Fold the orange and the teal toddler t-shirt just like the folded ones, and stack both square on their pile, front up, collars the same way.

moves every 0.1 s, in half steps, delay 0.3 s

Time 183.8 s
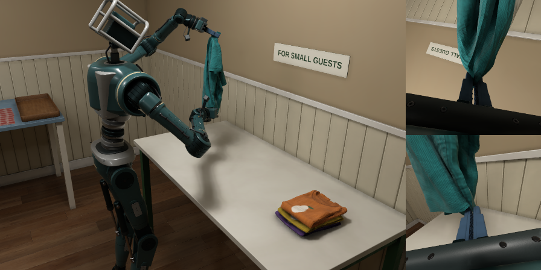C522 R517653707545513589589489456003e495650583 L520557722589545503489514598005e423577756

R518484461476492495500e523424468 L479518522479474505500
R518482461476492495500e518426468 L479520522481474506500
R520484462476492495500e514426473 L478522521481474506500
R519482464476492495500 L478522521479474505500
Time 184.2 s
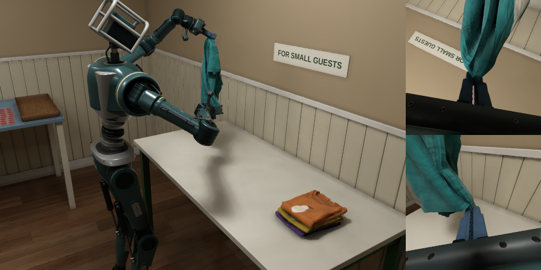C522 R522651697541527587591478465003e504633574 L516560727586549512471528591005e421577758

R517480463476494495500 L480522520479474505500
R516480464476494495500 L482524519479474505500
R517478466475492494500 L480526518481474506500
R518476468475492494500 L480528518481474506500
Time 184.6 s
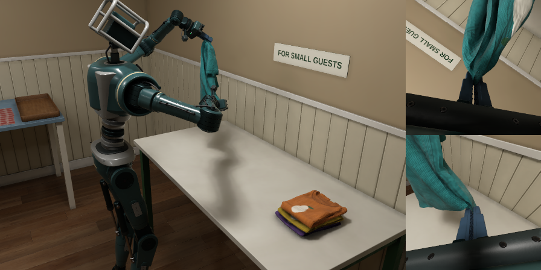C522 R526647689537541583592468475003e507617568 L511565732581555521452540578005e419578759

R516476467476492495500 L481528516479476505500
R515476469476492495500 L482530514479474505500
R516474467476492495500 L482530512479474505500
R515472469476492495500 L482530512479474505500
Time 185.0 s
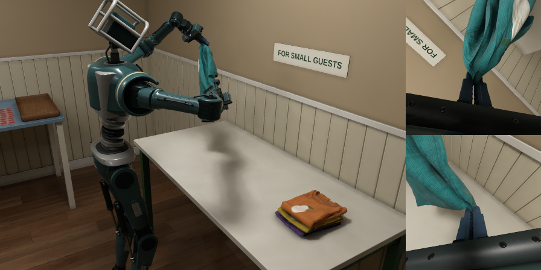C522 R530642681535554576591461486003e507604564 L507570736574561528437549561005e418579760

R515472472476492495500 L483530513481474506500
R514472473476492492500 L483532513481474506500e498506503
R513470475476494492500 L484534508479476505500e494506505
R513468475476494495500 L484534508480476503500
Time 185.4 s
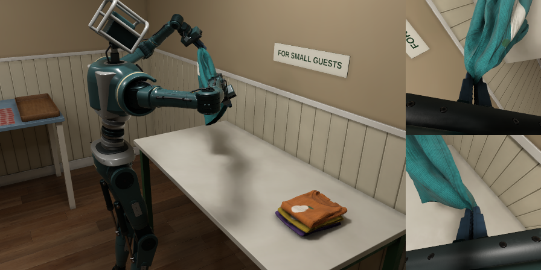C522 R534635673533567567590455501003e506597562 L502578739565569531425555536005e418582761

R512468477476492495500e500468510 L484534508480474503500
R512468477476492495500 L485536507479474505500e494506505
R511466478476492495500 L486538505479474505500e488498506
R511464478476492495500 L488538503481474506500
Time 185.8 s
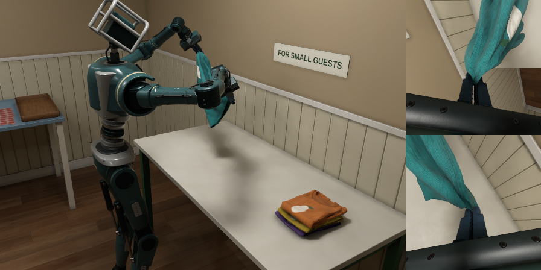C522 R537628667533577555587453514003e506592563 L499585742557576532418556513005e417584762

R510462480476494492500 L486538502481474506500
R510464483476494492500 L488540499479476505500e494508505
R509464484476492495500 L488540499479476505500e488500506
R508462486476492495500 L488540499479474505500e495504504
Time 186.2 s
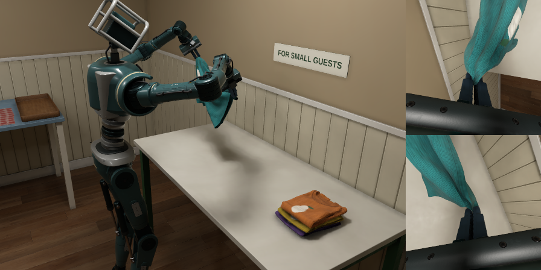C522 R539620662533584543584453528003e506585566 L496594743548583530416553488005e416585763

R508462486477494494500 L491540499479474505500
R507468487481496496500 L494536498483480503500
R505476494485496497500 L495526496488486503500
R502486497 L497514498493492503500
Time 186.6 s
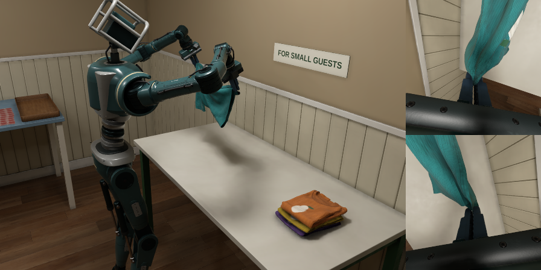C522 R541612659535589529580456540003e506579571 L493603742540588525419546464005e414586765

L498504499
hold
hold
L500498500500498500500
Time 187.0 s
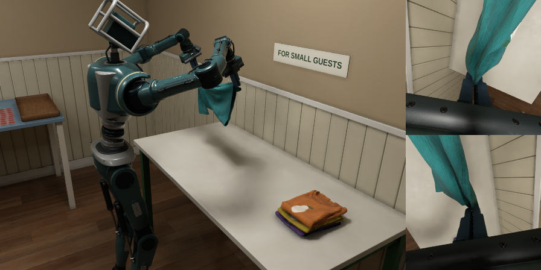C522 R542607658536591522578458546003e506575574 L493608742536591521422542454005e414589765

hold
L500500500
hold
hold
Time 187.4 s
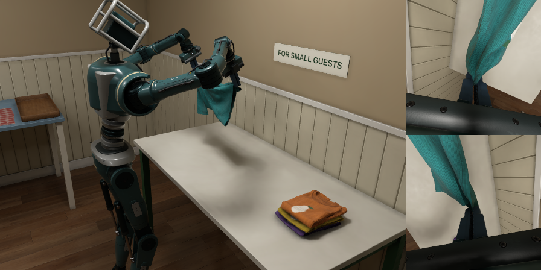C522 R542607658536591522578458546003e506575574 L492607742536591522422542453005e414589765

hold
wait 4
R521506508 L519506511501500498500
R544514517500500497500 L542512523
R565524527501498496500 L561522532501500498500
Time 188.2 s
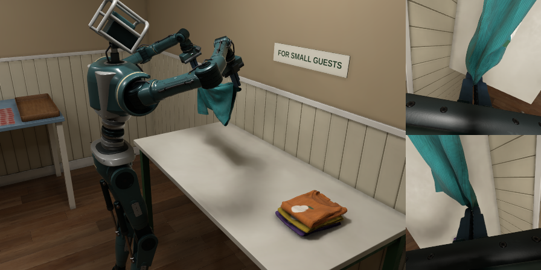C522 R542608658536591522578458546003e506575574 L492608742536591522422542453005e414589765

R578532532502498497500e514510539 L572530537501500496500
R577538533502500497500 L572536537502500494500
R571542531504500495500 L569542538
R565546532504500495500 L563546536504500495500
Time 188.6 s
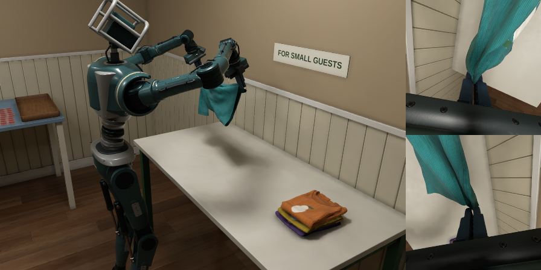C522 R551610661538590522577456546003e508577579 L501610746536590522422543454005e418590763

R561550532504500495500 L558550532504500495500
R558560532504500495500 L555558533504500495500
R555568533505500494500 L555568533503500492500e522522484
R551574532505500494500 L551576529503500492500e521530485
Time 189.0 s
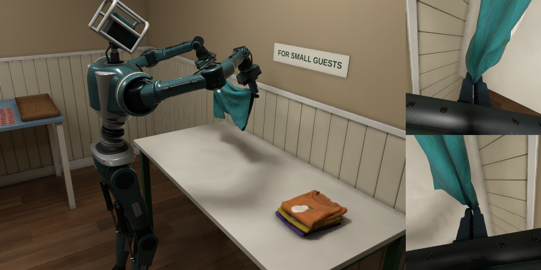C522 R567620668540589524576454545003e511581588 L516619754539589523423546455005e425594759

R543578526503500492500 L541578525503500492500e518536486
R526578516e504534522 L525580513
R508576503502500497500e503526502 L508576503
R483572490501502498500 L481572489
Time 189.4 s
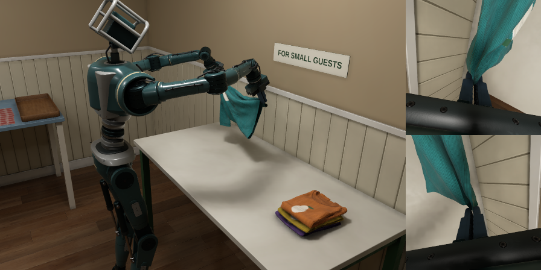C522 R579634675543587526574450544003e514589598 L528633762543587526425550456005e431600755

R460576476499502502500 L459574478499498502500
R448570470498500503500 L448570470
R443568466 L441570465498500503500
R443566466498500503500 L441566465498500503500
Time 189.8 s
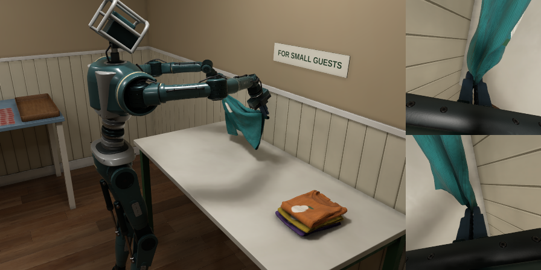C522 R580652676545585526573448544003e514596599 L529651762544586526426552456005e430608755

R445564467499500504500 L443564466496500505500
R445562467499500504500 L445562467496500505500
R444560465498500503500e495514469 L443560466
R441558465496500505500 L441558465498500503500
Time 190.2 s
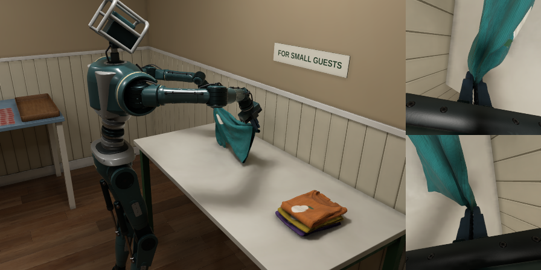C522 R570665670544586525574450544003e514600589 L519664756543587526426550456005e421616760

R440556464 L439556466496500505500
R438556463498500503500 L438554463
R436556462496500505500 L436554462498500503500
R436552462 L435552463496500505500e470518503
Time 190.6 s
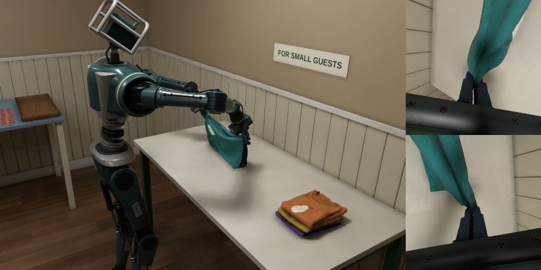C522 R558679662541588524576452545003e513604581 L506678749541588524424548455005e413623763

R436552462498500503500 L434552462496498505500e473516503
R435550463498500506500 L433550459496498505500
R434548462495498506500 L435546460496500505500
R432544458495498506500 L432544461497500508500
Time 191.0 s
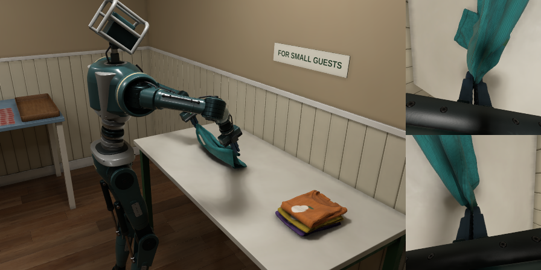C522 R542692653538590522577456545003e510609574 L491691740538590522423544454005e406628765

R430542460495500506500 L430542460497500508500
R430540460495500506500e488516482 L430540460495500506500
R432538461497500508500e487516481 L430538460495500506500
R446530466e487514481 L441530465495500506500
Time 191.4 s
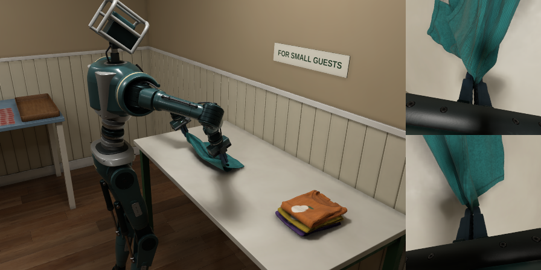C522 R529702645535591521578459547003e508614568 L478701732535591521422541453005e400633765

R457524474498500503500e493510490 L457522474
R476512485 L477512488
R494504495
L500500500
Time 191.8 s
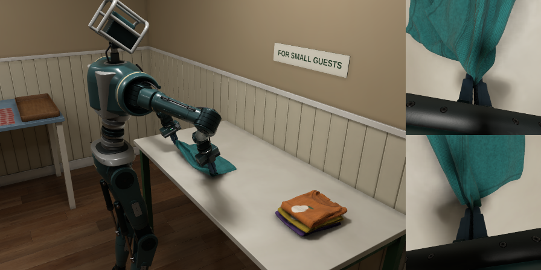C522 R514710637530593519580464548003e505617564 L463709723531593518420536452005e395637764

hold
hold
hold
hold
hold
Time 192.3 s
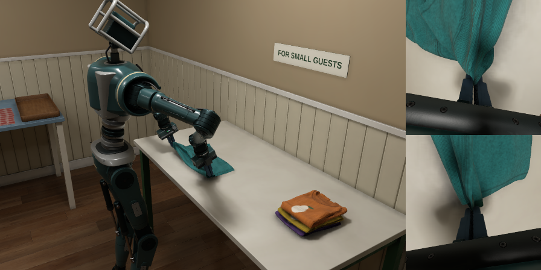C522 R510713634530594518581465548003e504618563 L458711720530594517419534452005e393638764

hold
hold
R499500502500500500521 L500500500500500500520
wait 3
R500500500500500500525 L500500500500500500525
hold
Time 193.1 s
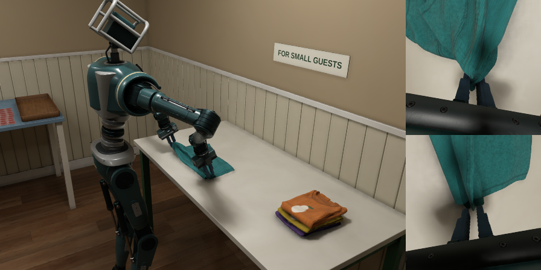C522 R510713634530594518581465548019e504618564 L459711721530594517419534452017e393638764

hold
hold
hold
hold
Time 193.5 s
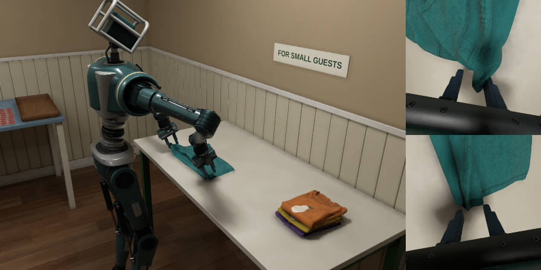C522 R510713634530594518581465548042e504618564 L459711720530594517419534452043e393638764

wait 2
R499482494499500502500 L496482502499500502500
R498464489 L492462504498500503500
R501448488498500503500 L491446506498500503500
R501444488496500505500 L491444506499500504500
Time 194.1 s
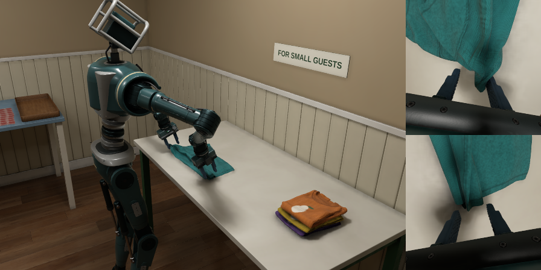C522 R510712634529594518581466548049e504618564 L458711720529594517419534452050e393638764

R502454494496500505500 L496456505498500506500
R503472500495500506497 L500474503496498509497
R506482505496500509500 L509484504495498511500
R510484510495500511500 L520486507493500510500
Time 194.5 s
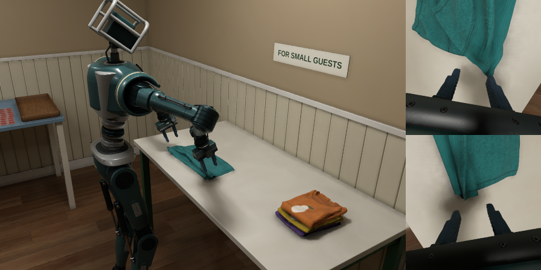C522 R510702632527595516582468548049e503612558 L457701722527595516418532452050e392633766

R515486513495500511500 L527488510494500508500
R520486520493500510500 L535488510494500508500
R525490523494500508500 L542492513495500511500
R530490527496500509497 L552492517495500511496
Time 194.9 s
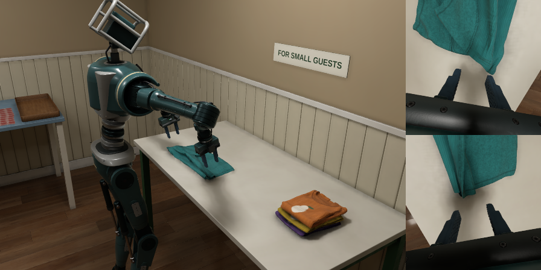C522 R511697633520597512584477549049e503609559 L459696723520597512416523450047e394630767

R535490533495500511500e521488542 L560492519494500508500e547488490
R538492540493498510500e523490551 L566494521494500508500
R540494544494500508500e520498554 L575496522495500511500
R545496547496500509497e520498561 L582498522495500511500
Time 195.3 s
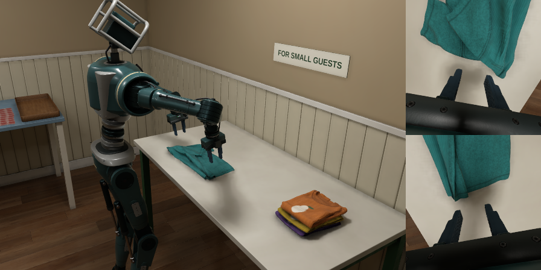C522 R517695637514599508585484550043e507608565 L468694726513599508415515449043e401629766

R550496553495500511500 L591498524494500508500
R552496557496500509500 L596498525494500508497
R543498550495500506500 L584498521497500508500
R532500538496500505500 L563500516499500504500
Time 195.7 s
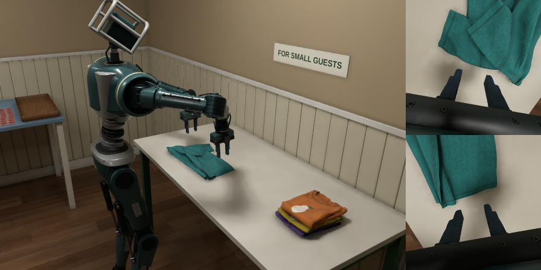C522 R527693648505600503586494551040e512606577 L487693731504600503414505449043e415627761

R518498523 L535498510
L511500505
hold
R501500498500500500500 L500500500500500500500
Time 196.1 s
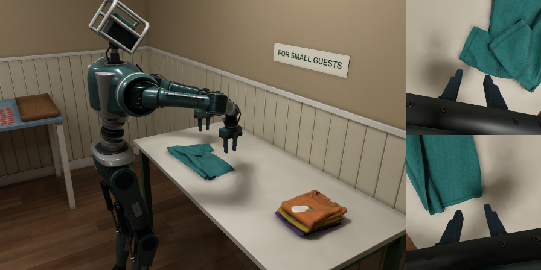C522 R536693658500600500586500551040e514608592 L503693735499600500414499449040e430627750

L500500500
hold
R497502500 L500502500
R497510500 L501510498
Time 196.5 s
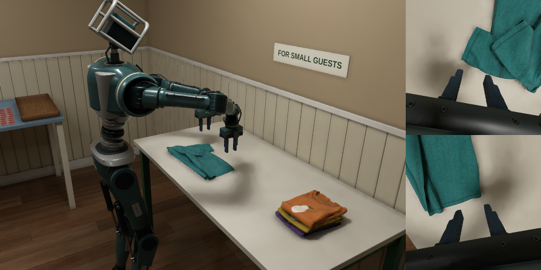C522 R536693659500600500586500551040e514609593 L503693735500600500414500449040e431626749

R499520502 L505520496500502500500
R500532503 L508528496
R499538502500500500497 L510534497500504500497
R497540500 L509540494500504500497
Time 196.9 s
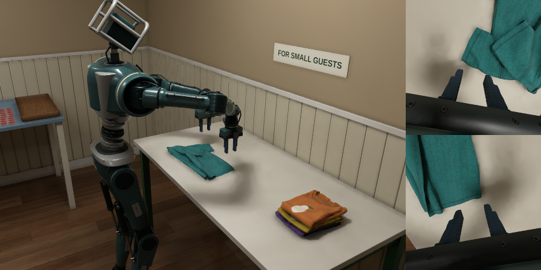C522 R536694659500600500586500551040e514609593 L504694735500600500414500449040e431627749

R499540502 L508540496500504500500
R498542503 L508540496
R499542502e497514518 L504540498500504500500
R499542502e496516516 L504540498
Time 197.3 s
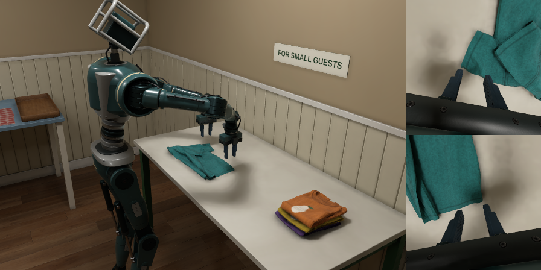C522 R535702659500600500586500551037e514613595 L506702734499600500413499452040e433630745

R502540501 L503540500501504498500
R500542500 L501542498
R499540502 L501538498500502500500
R500532500 L500532500
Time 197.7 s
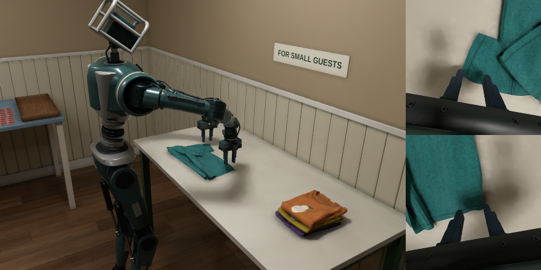C522 R535711659500600500586500551037e513618598 L507711734500600500411499454037e436633740

R500524500 L500524500
R500512500500500500497 L500512500
R500504500500500500509
hold
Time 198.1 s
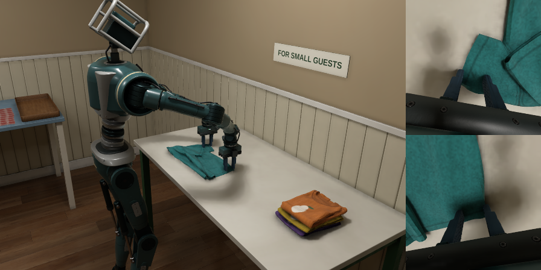C522 R535719660500600500586500551037e511623601 L507719734499600500411499455037e437637734

hold
hold
hold
hold
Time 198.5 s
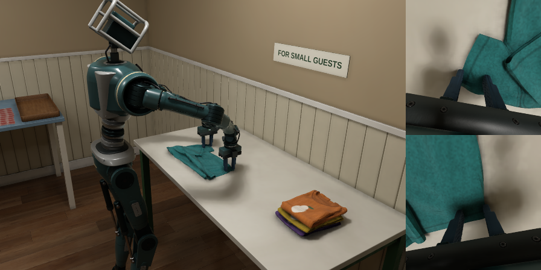C522 R535720660500600500586500551036e511624602 L507719733500600500411500455037e437637734

R500504497500500500490 L498506499500500500490
R501504498500500500490 L498504499500500500490
R500504500500500500490 L498504499499500502490
R500504500500502500496 L499504502499500502496
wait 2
R500504497500500500493 L498504499500500500492
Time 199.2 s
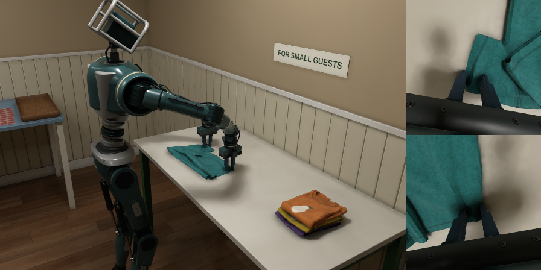C522 R535720660500600500586500551025e511624601 L507719733500600500411500455026e437637734

hold
hold
R501504498
R501504498498500499494 L499504502499500502495
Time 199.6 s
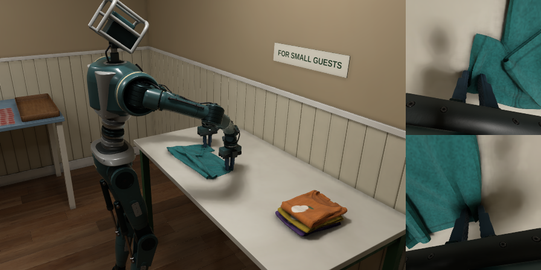C522 R535720660500600500586500551016e511624601 L507719733500600500411500455016e437637734

hold
L498504499
hold
hold
